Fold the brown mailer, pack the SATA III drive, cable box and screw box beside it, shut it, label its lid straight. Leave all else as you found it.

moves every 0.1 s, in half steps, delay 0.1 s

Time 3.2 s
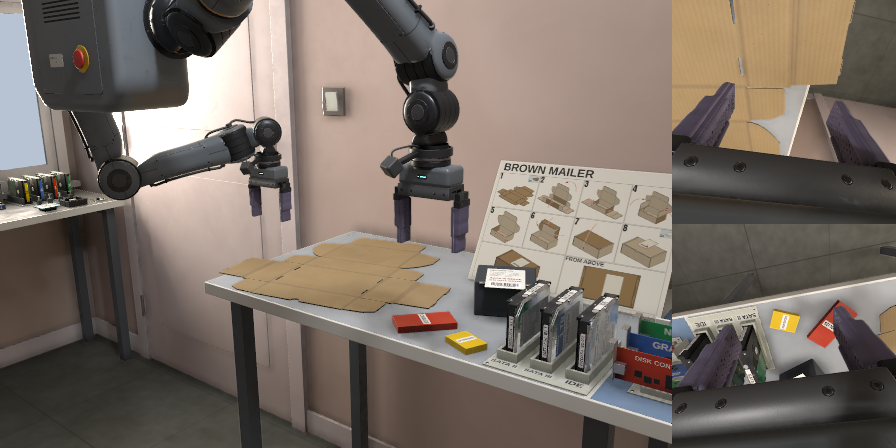C515 R534578504500600500423500564094e488457476 L453599646500600500424500565094e368566626

hold
R500496500 L500496500
R500486500e500486500 L500486500e500486500
R500470500e502470499 L500472500e500468500
R502458499e500458500 L502458499e500458500
R500452500e497454499 L500450500e502458499
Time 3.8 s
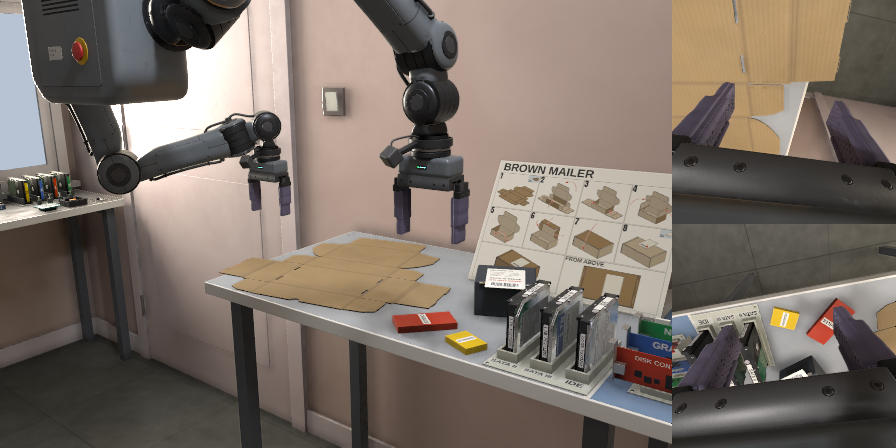C515 R534572504500600500423500564094e488451476 L453592646500600500424500565094e368560626

R500450500e496454500 L500448500e503458501
R501456502e498458501 L500456500e500460500
R500460500e500462500 L500462500e500460500
R500462500e500462500 L500464500e500460500
R500460500e500460500 L500460500e500460500
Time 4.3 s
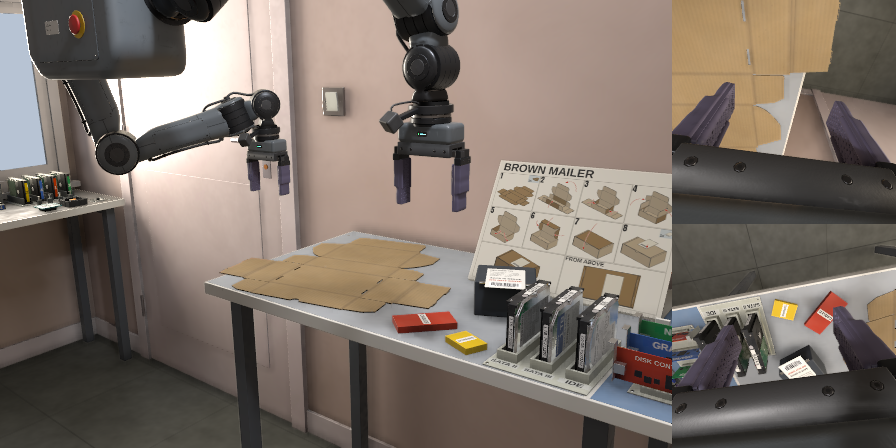C515 R534559504500600500423500564094e488439475 L453580646500600500424500565094e368549626

R500460500e500460500 L500460500e500460500
R500462500e500460500 L500462500e500460500
R500462500e500460500 L500462500e500460500
R500464500e503462501 L500464500e498460501
R500476500e507468502 L500474500e497462499
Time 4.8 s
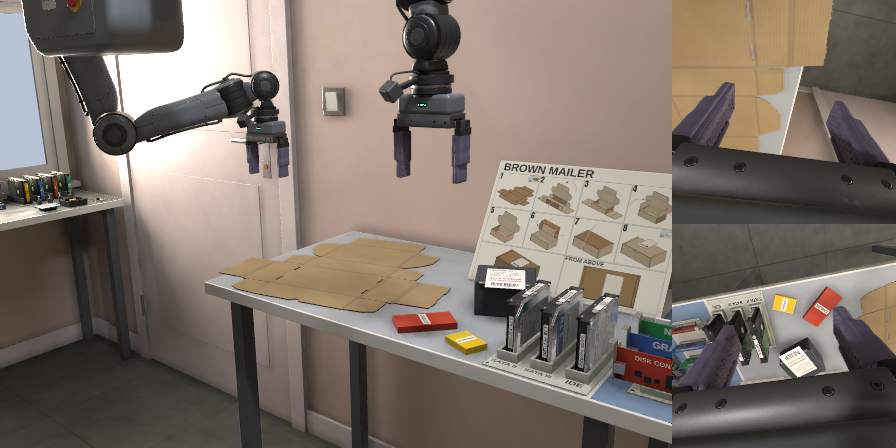C515 R534549504500600500423500564094e488430476 L453570646500600500424500564094e368540626

R500490500
hold
hold
hold
hold
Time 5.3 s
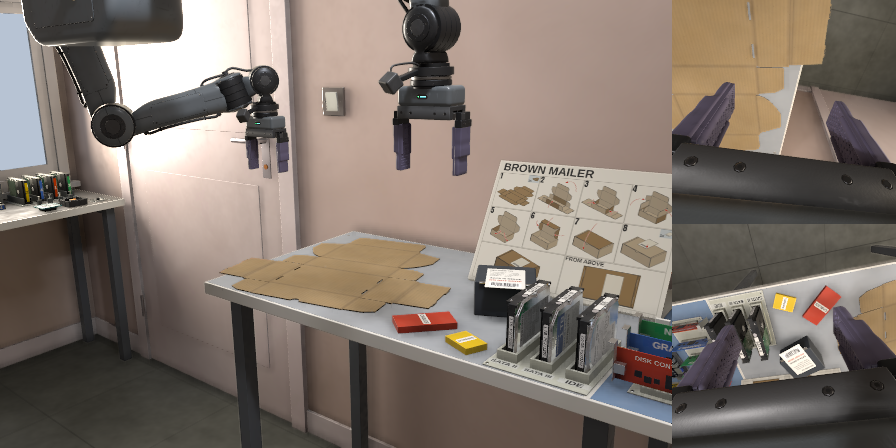C515 R534547504500600500423500564094e488426476 L453568646500600500424500565094e368535626

hold
B501494502
B502484507
B503471512
B505460516
B506451520
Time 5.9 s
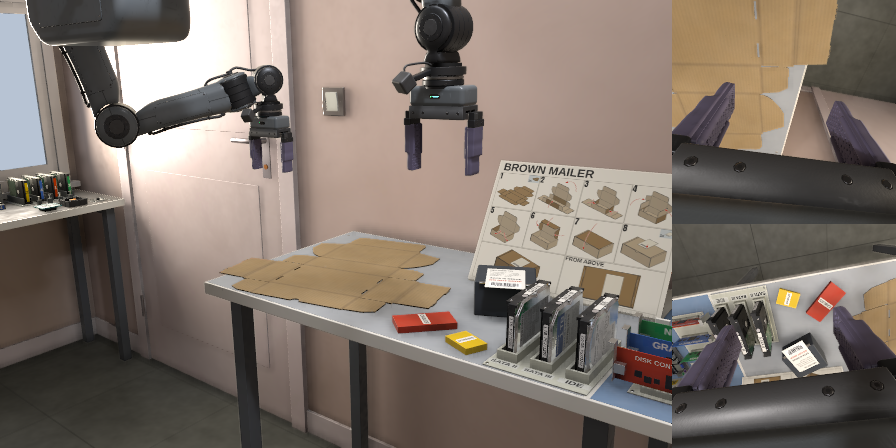C515 R541547504500600500422500563094e496426474 L457568644500600500422500563094e372535621

B507444523
B508440524
B508439525
B508440525
B508443523
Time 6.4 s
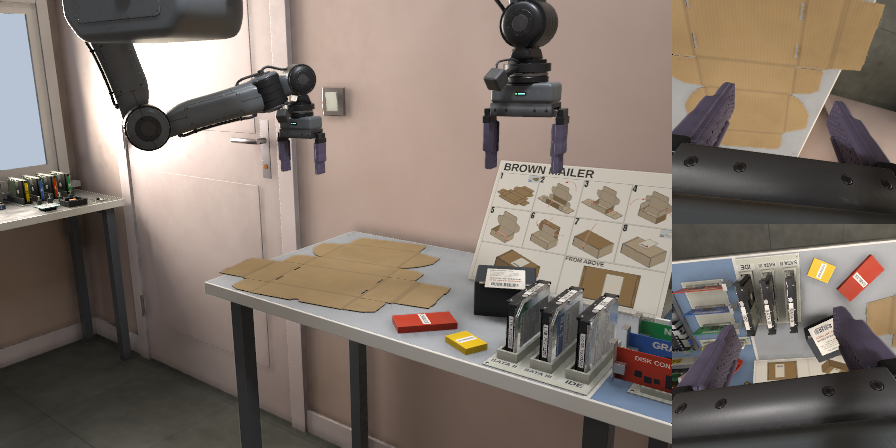C515 R574547501500600500417500556094e531426468 L478568633500600500417500556094e395535604

B507449521
B505458518
R496502501 B504469513
B503480508
B501492504
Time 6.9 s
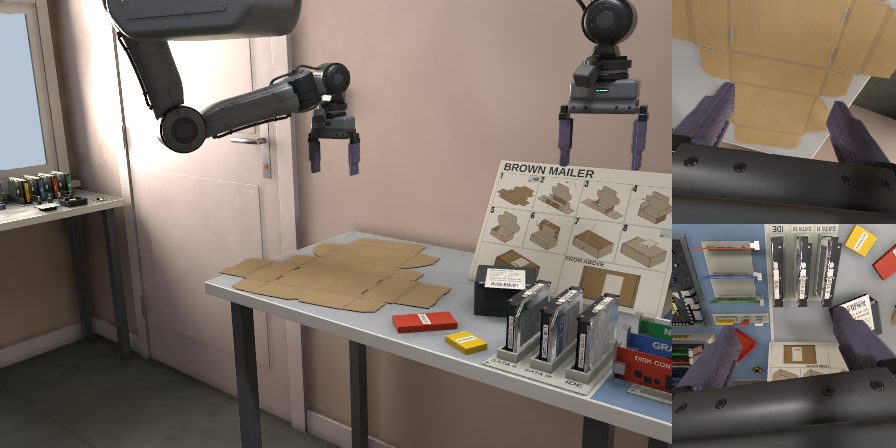C515 R601547501500600500413500549094e561426465 L496568626500600500413500550094e415535590

hold
hold
hold
hold
hold
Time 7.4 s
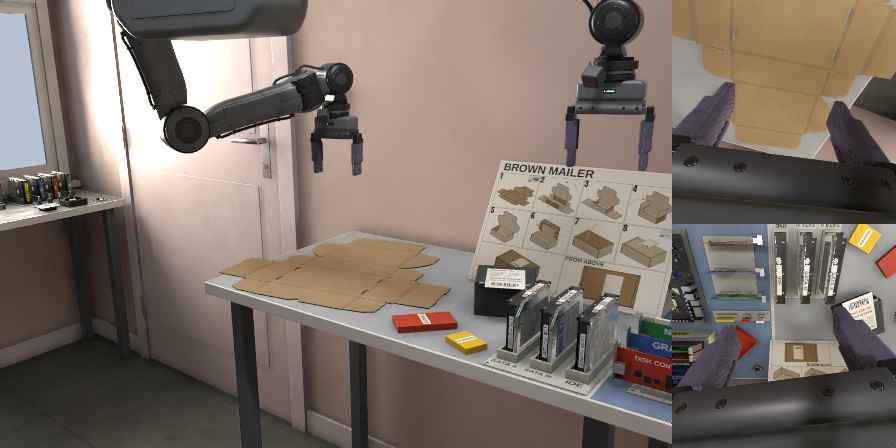C515 R603547501500600500413500549094e563426465 L496568626500600500413500549094e417535589

hold
E506500
E527500
E558499
E592498
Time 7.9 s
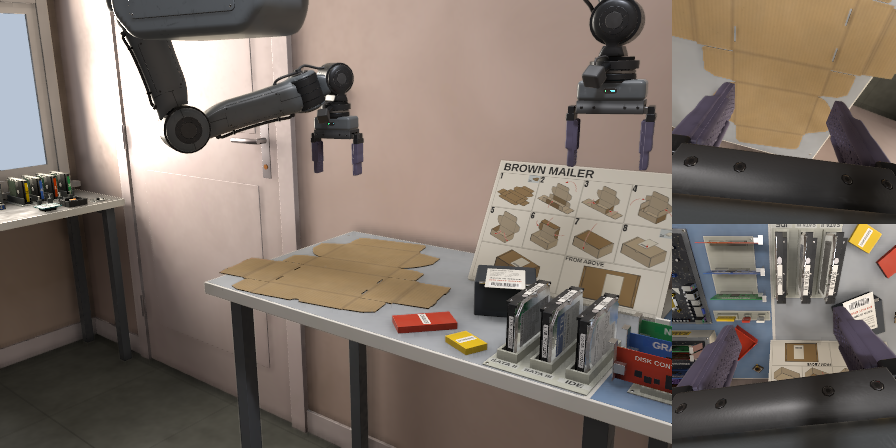C515 R603547501500600500413500549094e563426465 L497568626500600500413500549094e417535589

E618498
E631498
E630498
E614498
E586499
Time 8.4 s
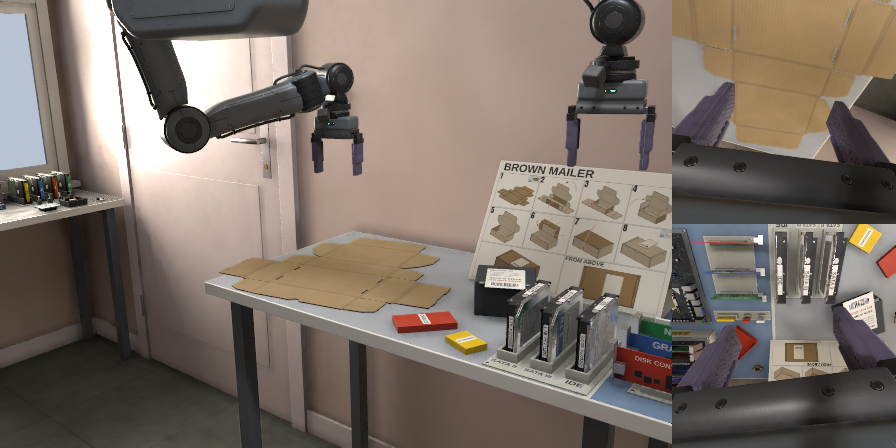C515 R603547501500600500413500549094e563426465 L497568626500600500413500549094e417535589

E551499
hold
hold
hold
hold
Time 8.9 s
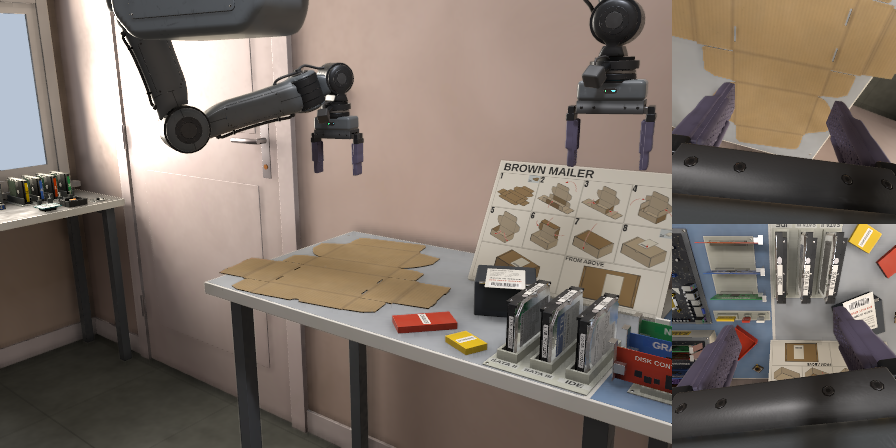C515 R603547501500600500413500549094e563426465 L497568626500600500413500549094e417535589

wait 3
L509500503504502498500
L524500507510508496500
L544502512520518491500
L565504515528526488500
L579508509532534484500
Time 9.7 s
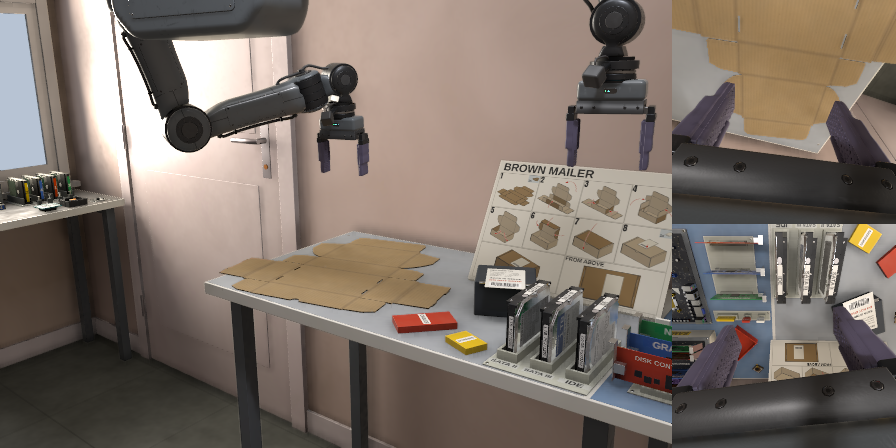C515 R603547501500600500413500549094e563426465 L502568627504600508416499555094e417534593

L590512498533542479500
L589524482531550479500e510480562
L577542469524558481500e511474569
L550564459514560488500e507468573
L513584457504558498500e505464573
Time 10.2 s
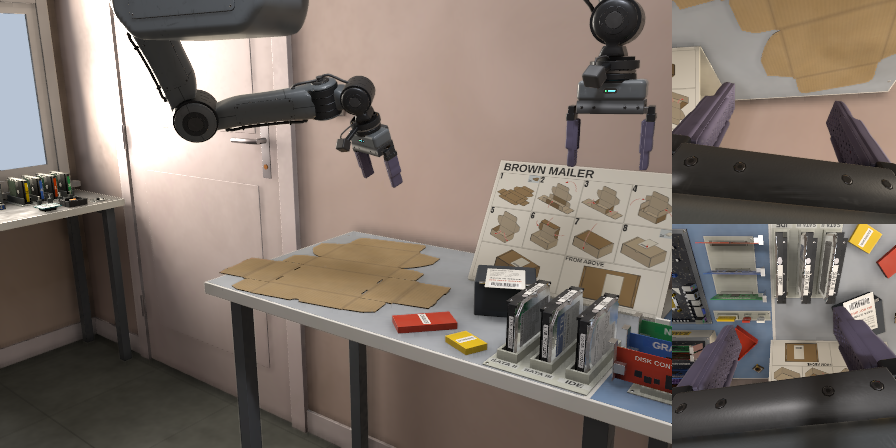C515 R603547501500600500413500549094e563426465 L525574625529591529446490584094e420529610

L472600465496554510500e502460574
L429608485489548520500e499458571
L397602507485536530500e496458565
L377588524484524534500e498458557
L375568535485516536500e498460548
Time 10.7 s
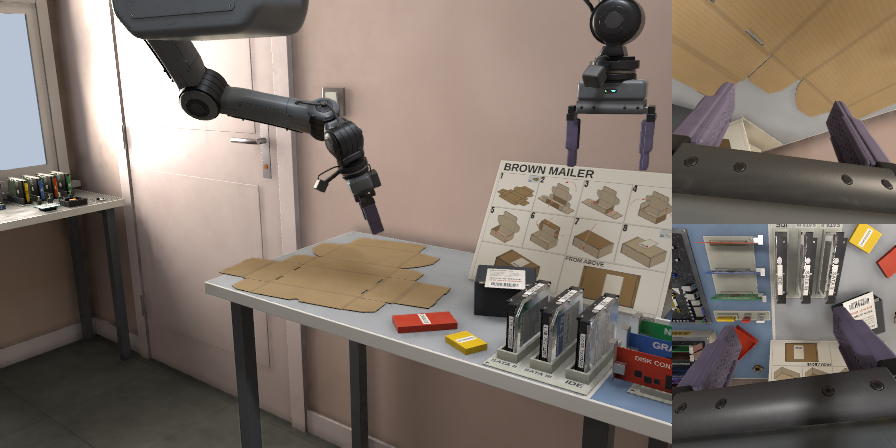C515 R603547501500600500413500549094e563426465 L514600619528595512491491599094e420518629

L384548541487508534500e499466538
L405530536489502529500e501474528
L437514525495500520500e500482517
L471506511e503492508
L492502503499500504500e503498503
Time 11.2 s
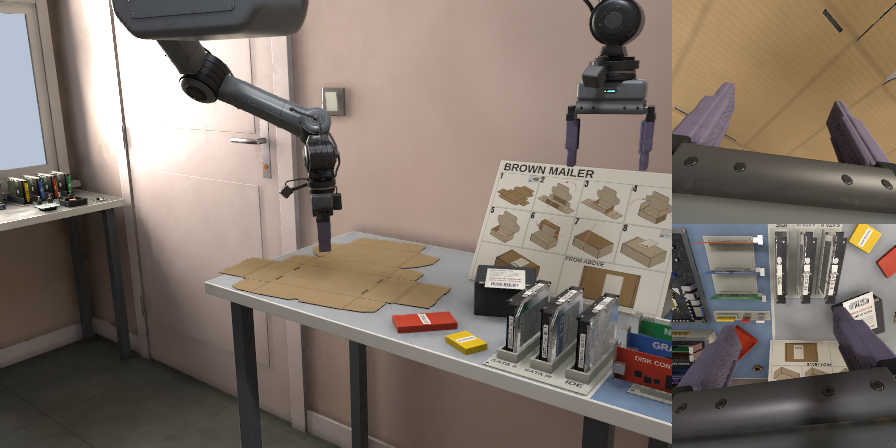C515 R603547502500600500413500549094e563426465 L486612628502600501499499600094e419510639

hold
hold
hold
R465518519500500500491
R429534540
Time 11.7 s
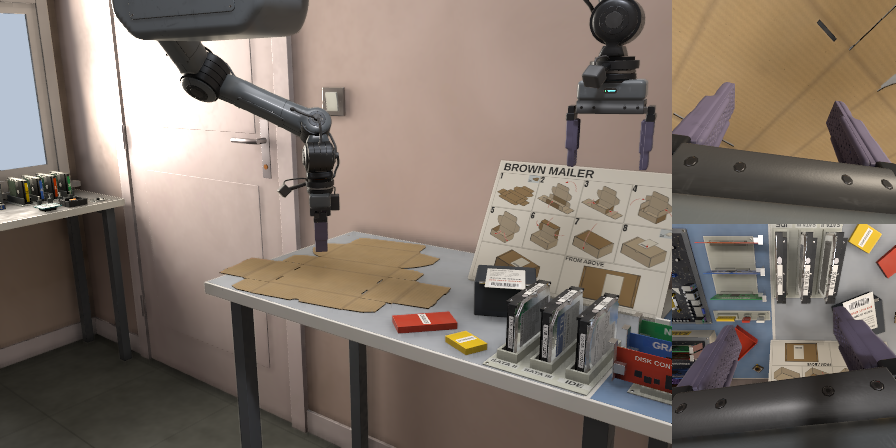C515 R603547501500600500413500549094e563426465 L485612628500600500499500600094e420510639

R415540546
R416538544500502500500
R416538544
R416538544
R418538546
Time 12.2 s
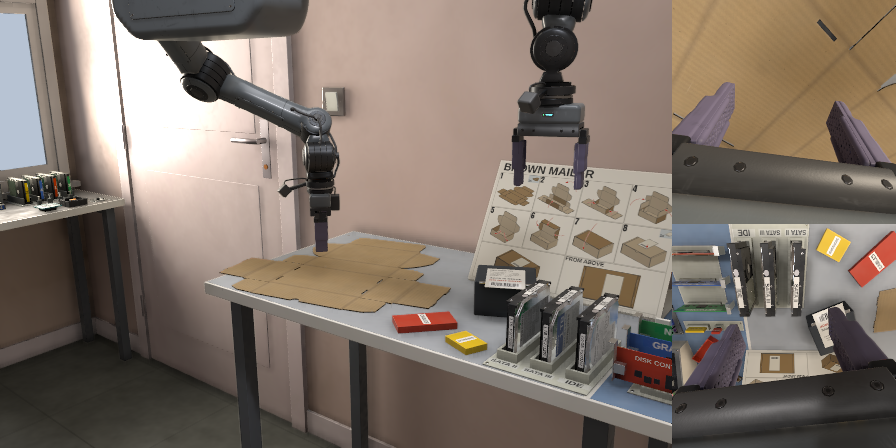C515 R582557513500600500413500549085e567431467 L485612628500600500499500600094e420510639

R418538546
R418538546499502499500
R416538544
R418538546
R419538544
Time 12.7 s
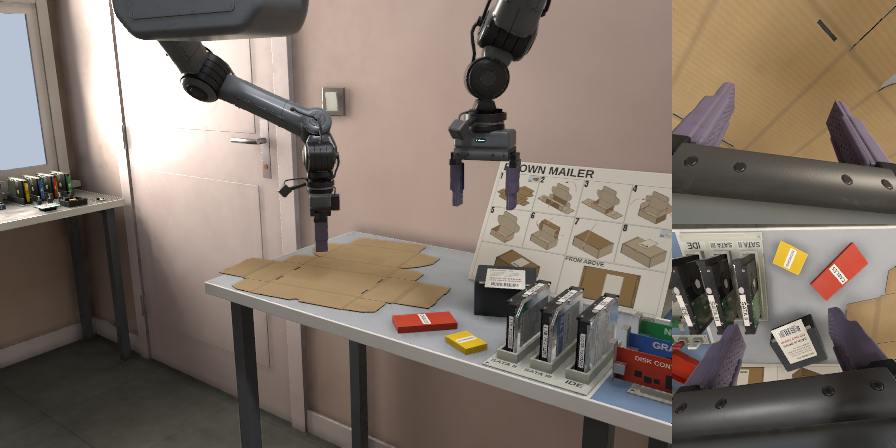C515 R558568526501600499414501550085e577446476 L485612628500600500499500600094e420510639

R418538546
R416540544499500501500
R418540543
R419538544500502500500e502598579
R418538546
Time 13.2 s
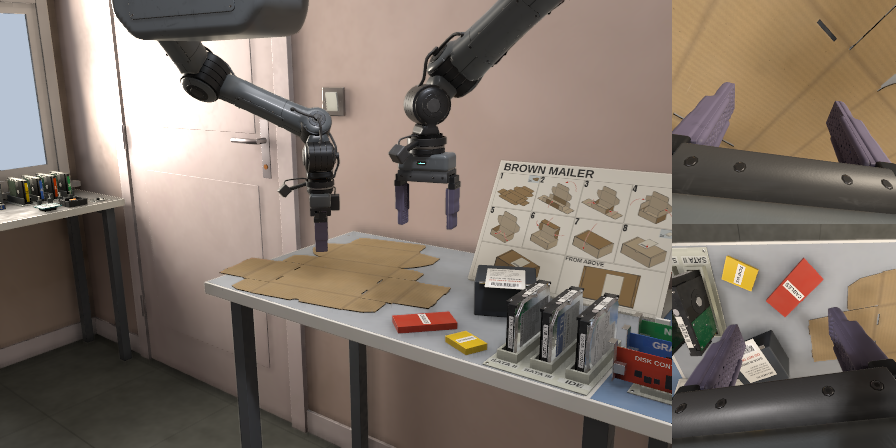C515 R535579538500600499414501550085e582473492 L485612628500600500499500600094e420510639

R419538547
R416538544
R418538543
R418538543
R416538544499502501500e443574586
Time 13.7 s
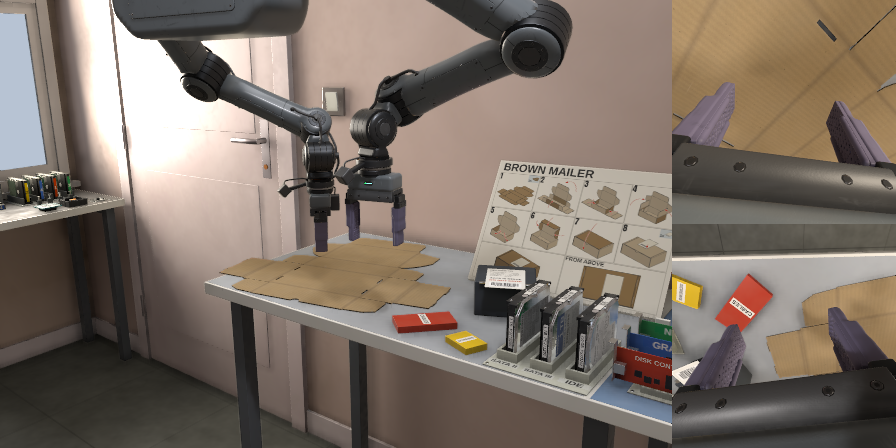C515 R510591552500600499414501551085e572504520 L485613628500600500499500600094e420510639

R416538544e435564582
R419538547e428558572
R418538543e424552563
R418538543500502500500e422546558
R418538546e421538554
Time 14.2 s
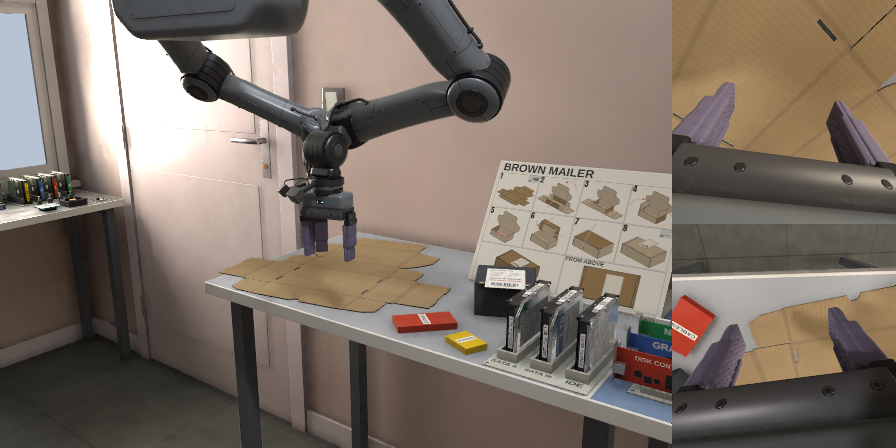C515 R489601563500600498415501552085e557518537 L485612628500600500499500600094e420510639

R418536546500500500500e419532550
R419536544500500500500e419528541
R425534541e420530520
R454520525e451520503
hold
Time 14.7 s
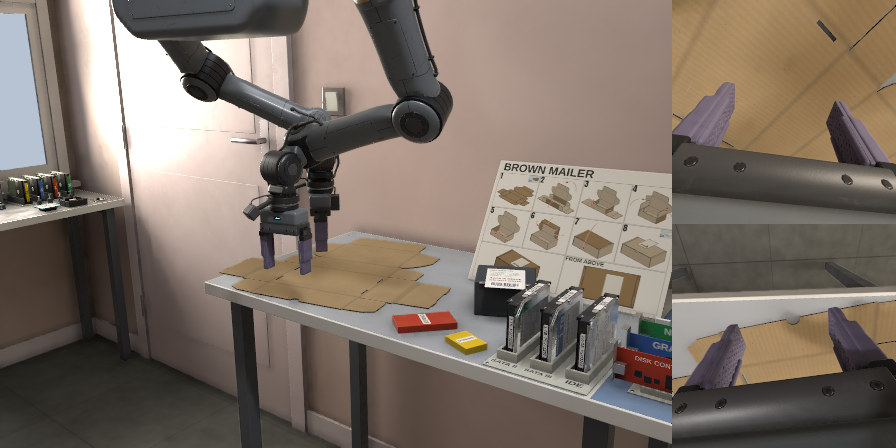C515 R466611576501600498415502553085e534527548 L485613629500600500499500600094e420510639

R503500500
hold
R500504500 L499504499500500500460
R501518501e498504490 L500518500500500500460
R503534503e495508482 L500534500500500500460
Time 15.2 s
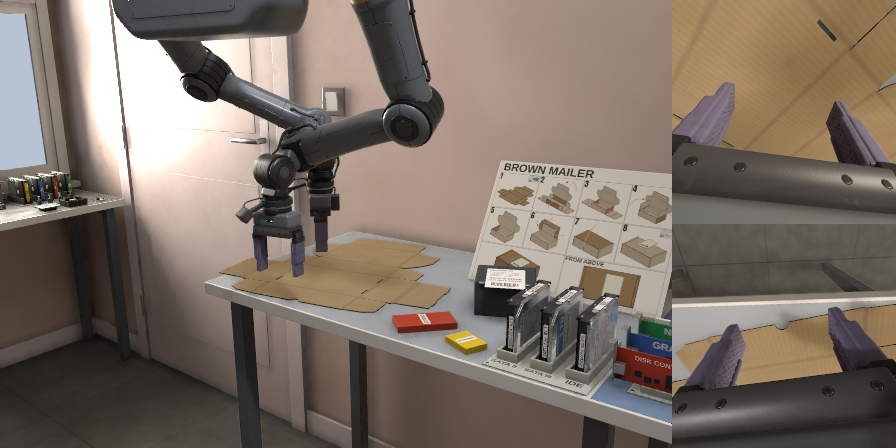C515 R464613577500600498415501553085e532528548 L485613628500600500499500600094e420510639

R503542503 L499540499
R503544503 L499540499
R502542507 L501540501501500499470
R502538504 L501538501
R501528501 L500530500
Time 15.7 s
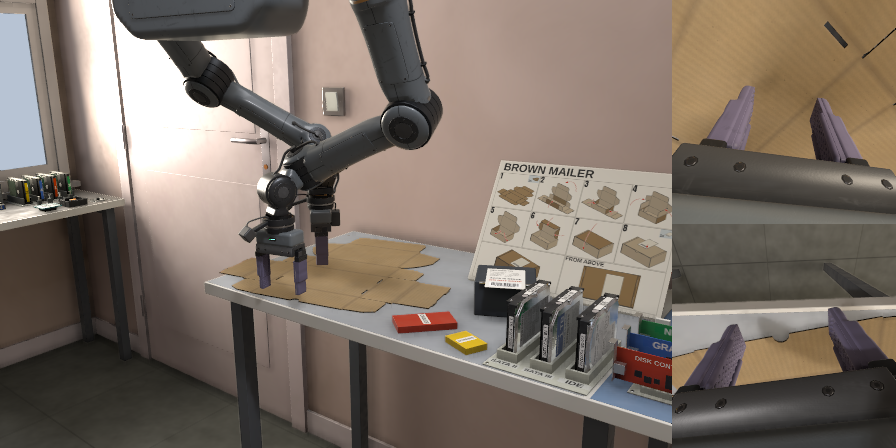C515 R465624578501600498415502553085e531529547 L486623628500600500499500600051e423513635

R500520500 L500520500
R500514500 L500514500
R500512500 L499514501
R500514500 L500516500
R500514500 L500514500
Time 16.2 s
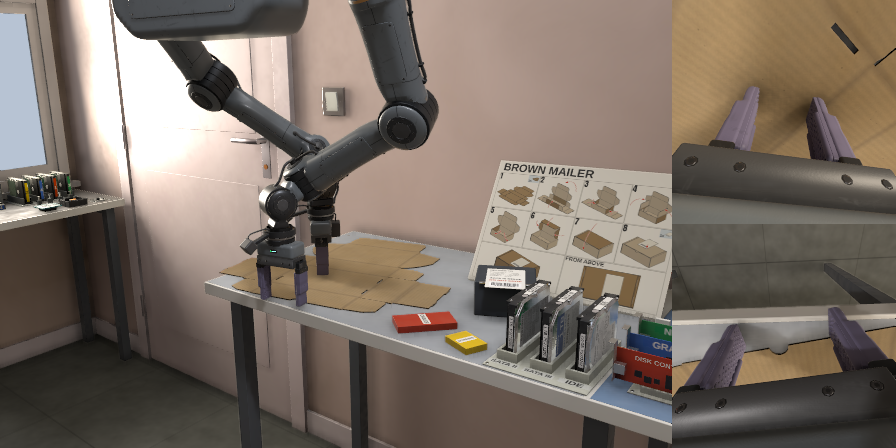C515 R465630578500600498415501553085e530529548 L485630629500600500499500600050e425515631

L500512500
L497512497
hold
hold
R504502507 L493516496
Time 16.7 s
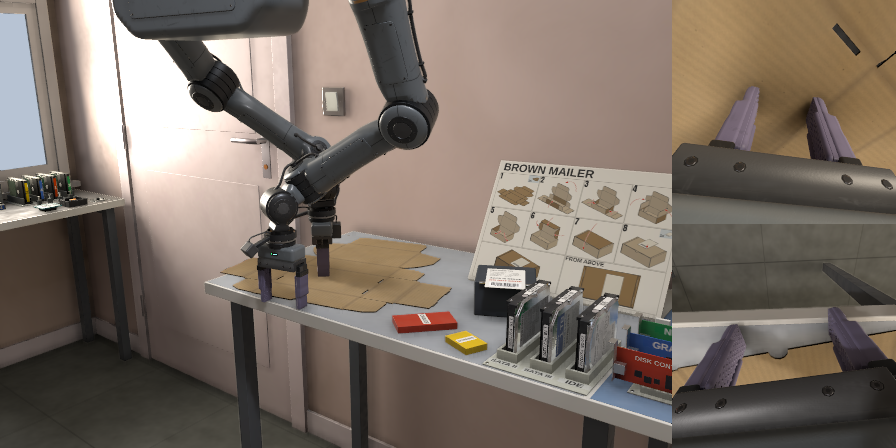C515 R465631578500600499415500553085e530529548 L486630629500600500499500600050e426515631

R507498515 L491522495
R510498521 L490526493
R507498513e499496513 L488530492
R506498508501502501500 L487532490
R506496508504502504500
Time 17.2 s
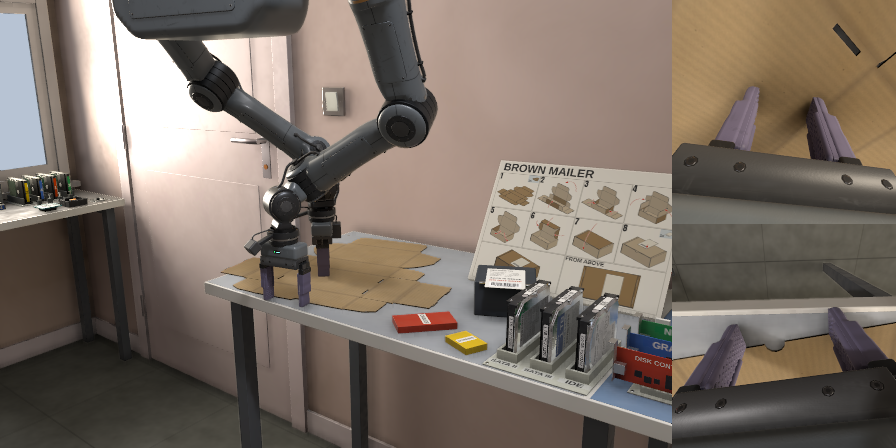C515 R466630581499600497414501551085e530528549 L486630629501600500499500600050e426515631

R507494507506504508500 L486532489
R507494507509502508500
R507492504510494504500
R507490501511488500500
R506486500514486494500
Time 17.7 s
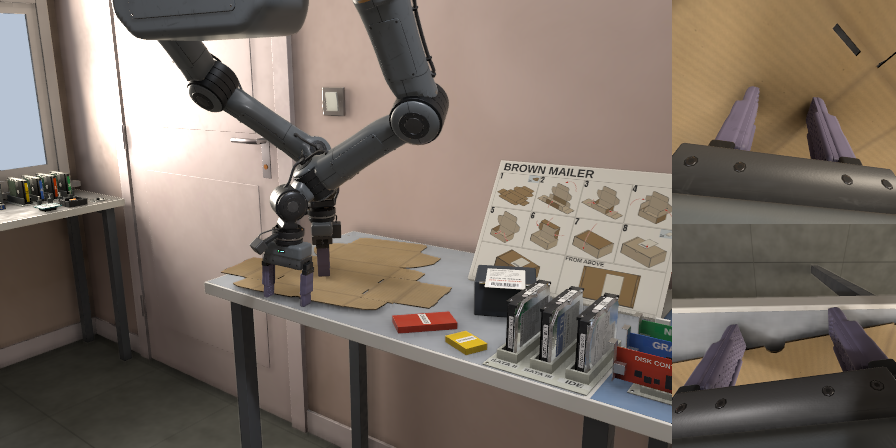C515 R467629581493600503412492546085e536527548 L486630629501600500499500600050e426515631

R504480501517488488460 L484532488499500501500
R506474508519492483460
R512468517521496478460
R521462531522500477500e503488523
R532460542522502477500e508484527
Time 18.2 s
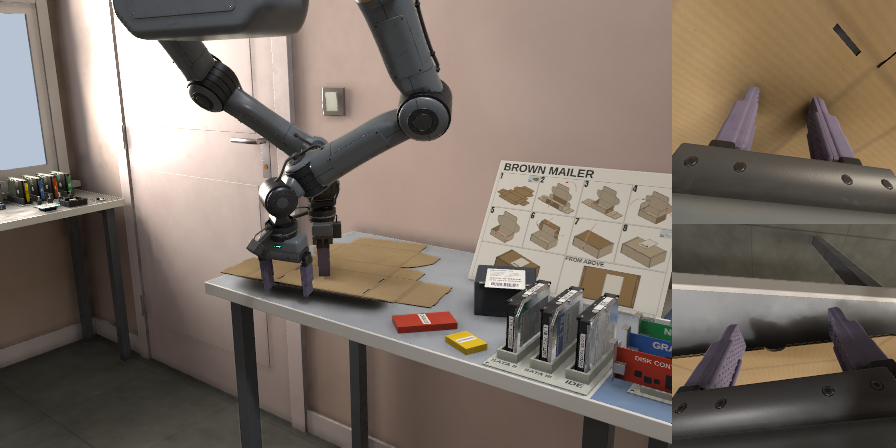C515 R470622583509598519409500541074e538525550 L486630630501600501499500600049e426515631

R499500499500500500460 L499500499500500500500
R483518481490498510460
R490508488497496503460
R502498504503498500460
R501500501500500500465
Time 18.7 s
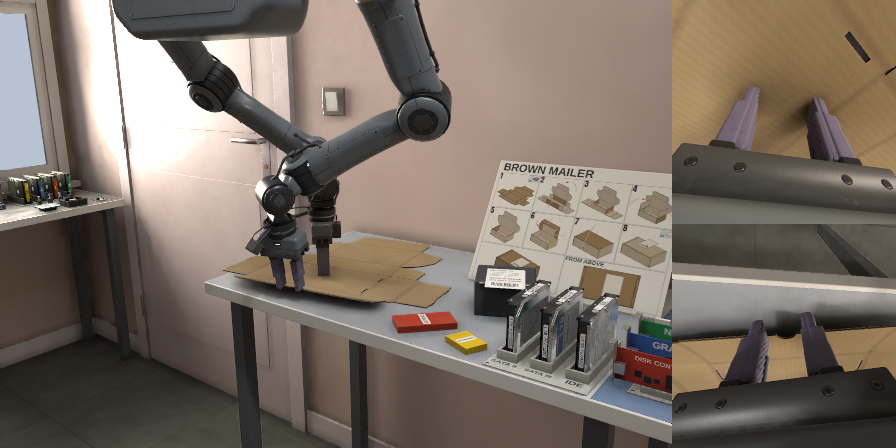C515 R469622583509598519409500541021e538525550 L486630629500600500499500600050e426515631

hold
hold
R499502499 L500502500
R487510499508504494500 L500508500500504500500
R476520499514508488500 L499512499500506500500
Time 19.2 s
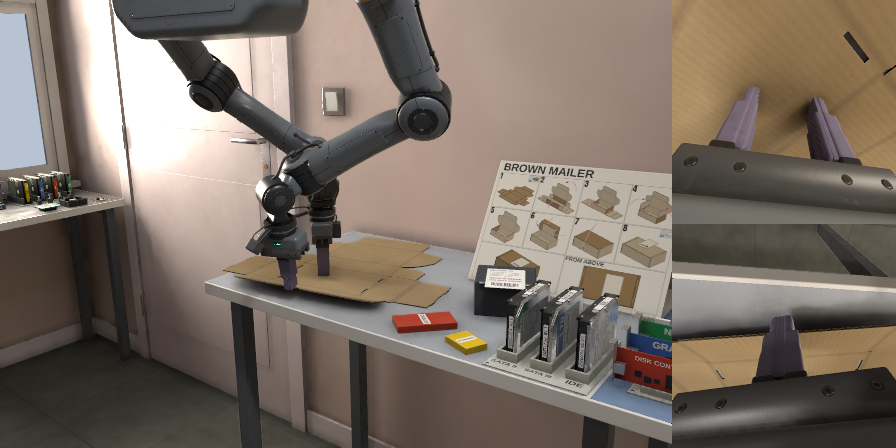C515 R469623583510598520409500542000e538525549 L486630629501600500499500600050e425515631

R480528500515508490500 L491518495500504500500
R496530504515506493500 L487524493
R509518511510502496500
R509500514 L487524493
R510480515
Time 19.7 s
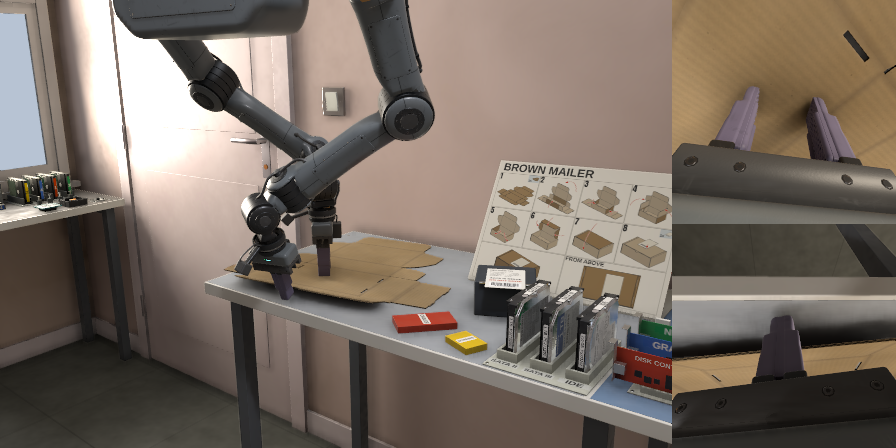C515 R467628585518593531412502547000e530526555 L486630630501600500501500600050e426515631

R512466517499498499500e521490504
R519462524e527488504
R528462529501500499500
R542468537504502498500
R555476541506504497500
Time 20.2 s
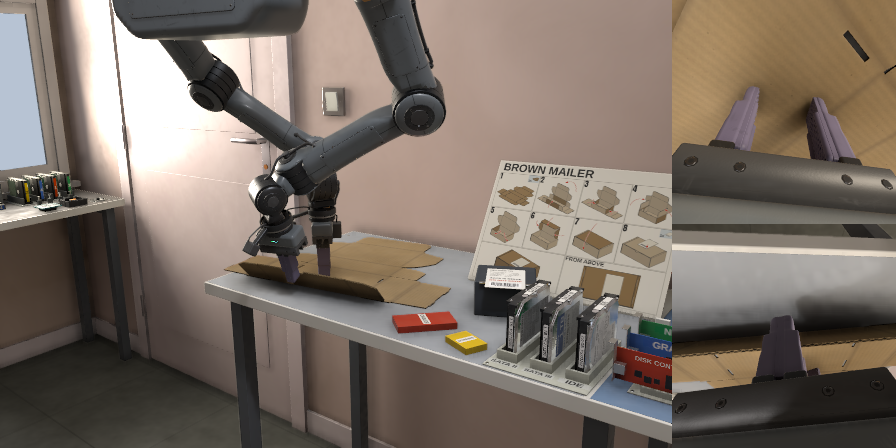C515 R471619590517594530411502546000e536524555 L486630630501600500501500600050e426515631

R559486545507504496500 L486524492
R560500547508506497500
R559514545508508497500
R553522540508508497500e511478527 L486522492
R533516526507504498500e506484522
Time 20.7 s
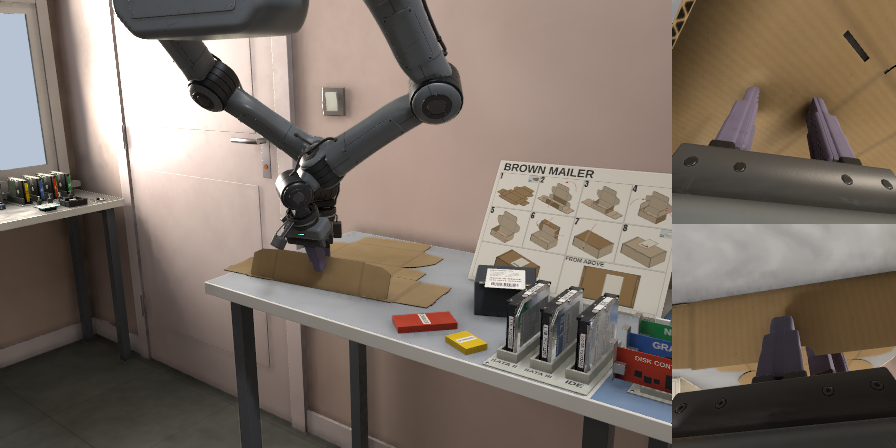C515 R487620603521591536414500551000e544518559 L487630630501600500500500600050e426515631

hold
hold
R504502498
R503500494
R498484468496492496500
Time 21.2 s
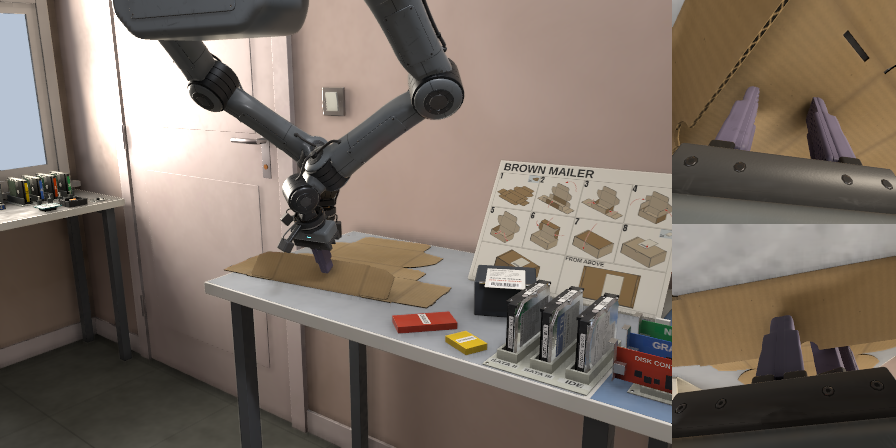C515 R489620605522590538414500551000e544517560 L487630630501600500500500600050e426515631

R494472436491482492500
R498482415490474490500
R504496407491470489500e519484507
R521510412491470489500e515476522 L486520492
R538520420491470489500
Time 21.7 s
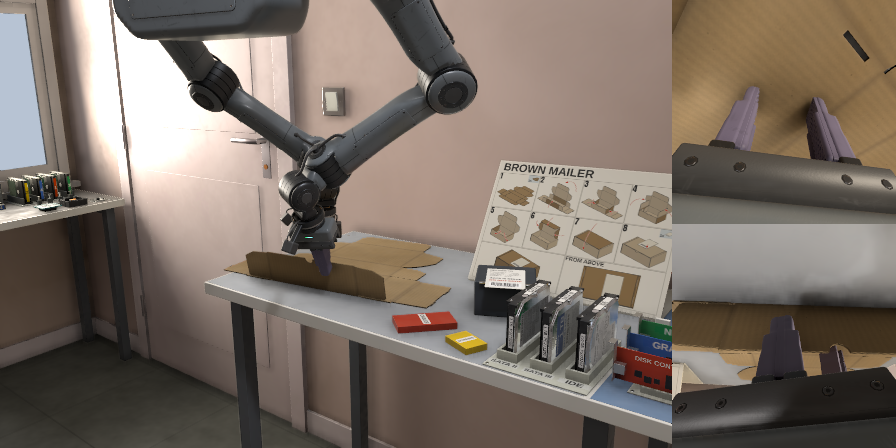C515 R491617584521591536405511528000e550513560 L486630629501600500501500600050e425515631

R556528432491470489500
R567532445491470489500
R573532462491470489500e528480494
R572530474490472490500e552494445
R561518497492490500500e561494425
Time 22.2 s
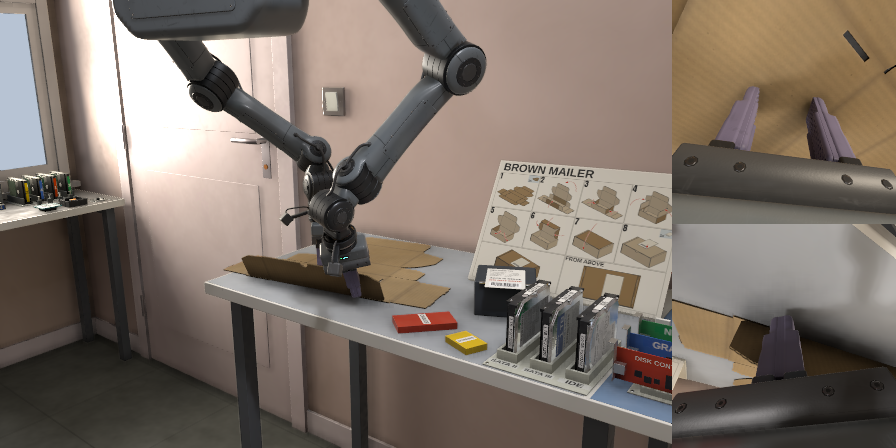C515 R507624572521591535402522502000e554507564 L486630629501600500501500600050e425515631

R542506532495508511500e555490425
R531500549495518520500e545492427
R525498549493520521500e533494443
R518496548492522523500e521492470
R507496548491524527500e510492490
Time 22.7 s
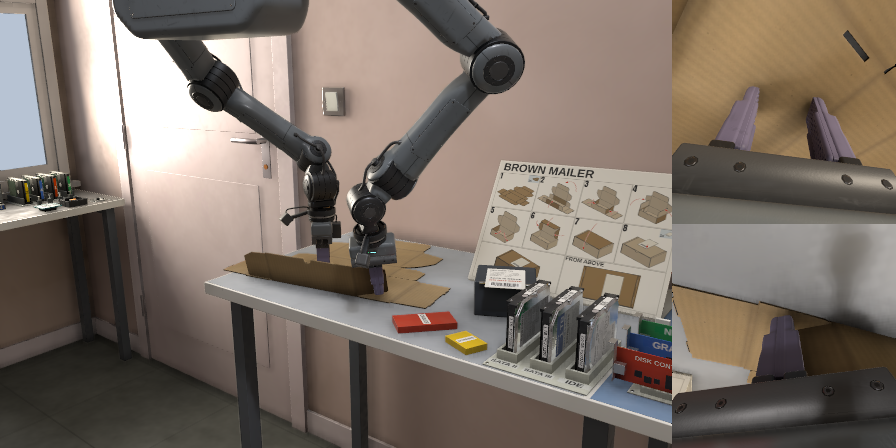C515 R518625581511596527401508510000e567505545 L486630629501600500501500600050e425515631

R493496551492524528500e500498503
R476496551492524528500e492504512
R456500543492524528500e483512517
R446506534492524528500e479518516
R438512524491522527500e472524515
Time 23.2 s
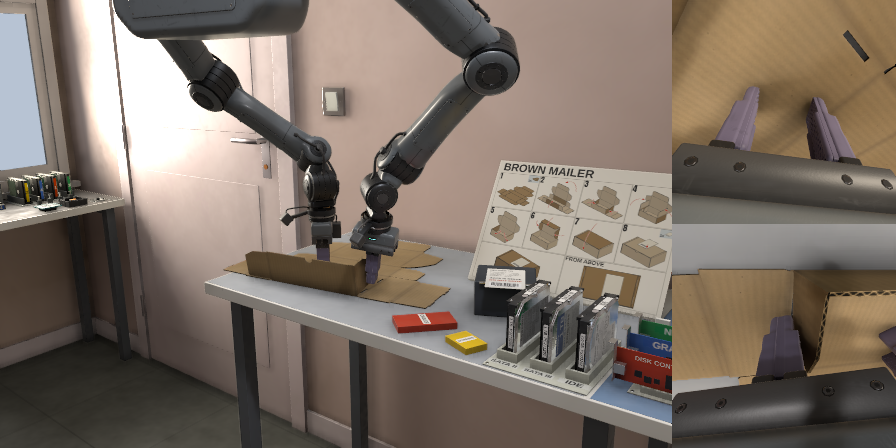C515 R511625596488597519408482536000e565507546 L486630629501600500501500600050e425515631

R438514516489522526500e471526513
R448514505492516520500
R467512494495508511500
R476510488499506507500
R479508488500504506500
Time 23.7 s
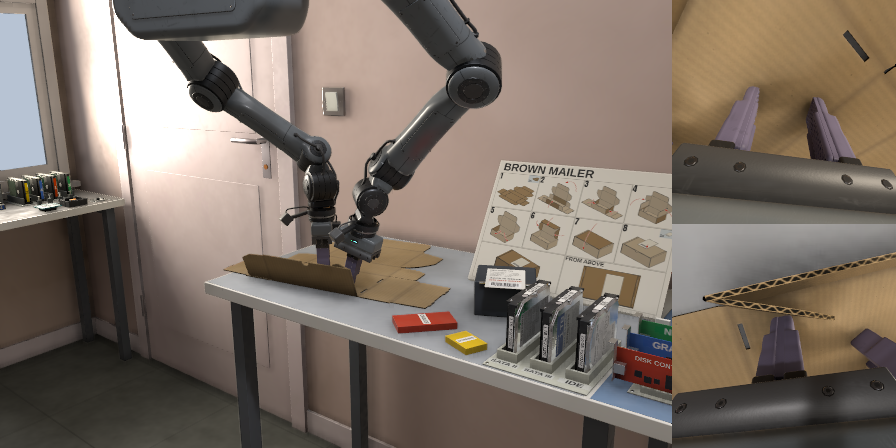C515 R500628598475596515417471548000e560511548 L486630629501600500501500600050e425515631

R484506490
hold
hold
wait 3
R496502493
hold
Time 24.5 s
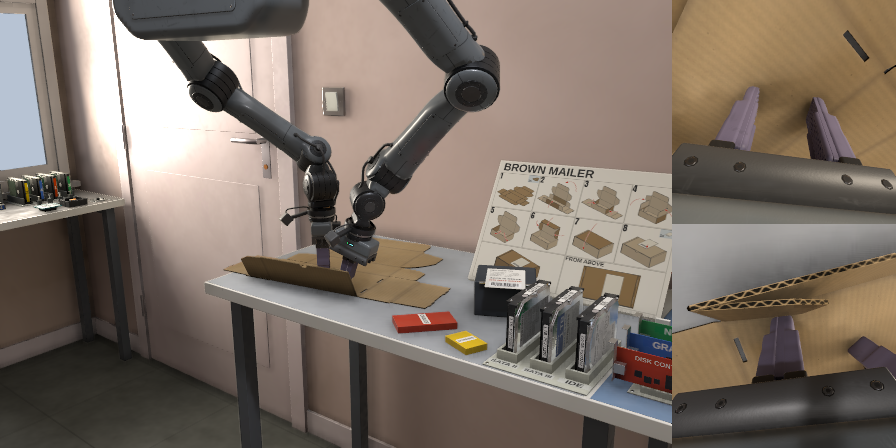C515 R498629597474595516418469549000e559513547 L486630629501600500501500600050e425515631

hold
R498500496
hold
R498502496499502501540
R500500506497502497540 L493514496
R506498520494500492540 L497502497
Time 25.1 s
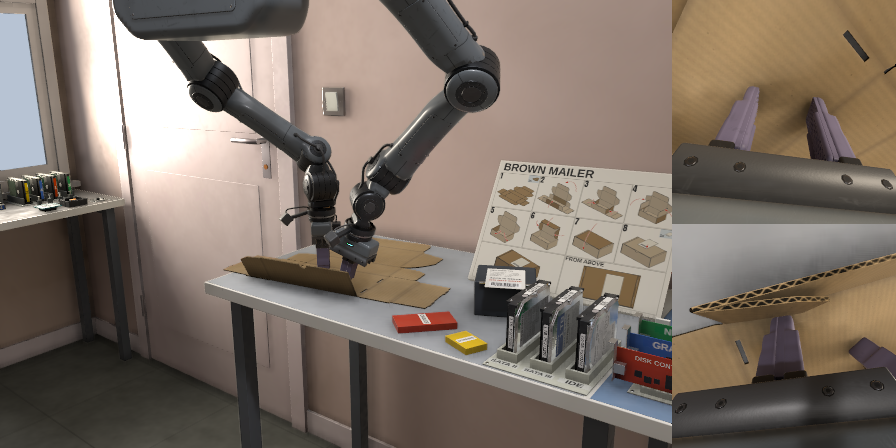C515 R498629596474595515419470550000e559513547 L486630629501600500501500600050e425515631

R508498530494500489540 L500492500
R511498532494500489540 L500480503500500500460
R512498531491500489540 L476480516503496497460
R512498534493500487531e473494543 L440490540508490491460
R506500534494500489500e473494543 L416496553511486491460
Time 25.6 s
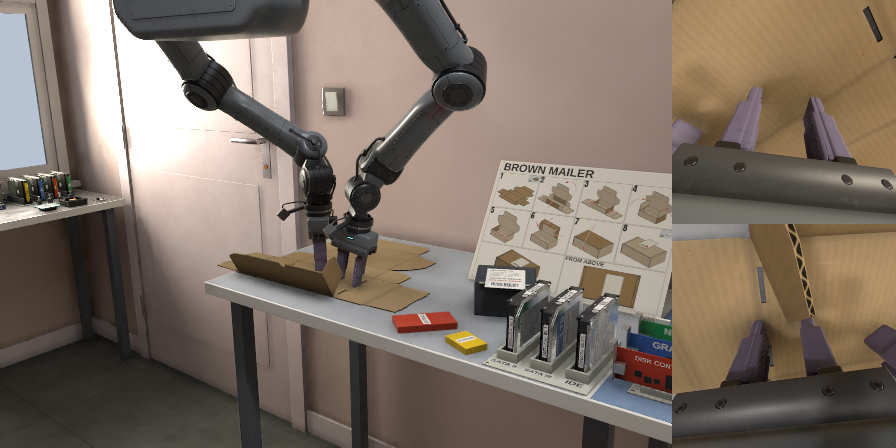C515 R501628604484598509416482552041e554513555 L482627632502600502499498600037e421514634

R509500531493500487500 L414498553510486490470
R515498531493500487500 L418498543511486488500e399482528
R512498531493500490500 L412498532511486488500e400478521
R511498529491500489500 L408500515511486488500
R511498529493500487500 L405500498510486490500
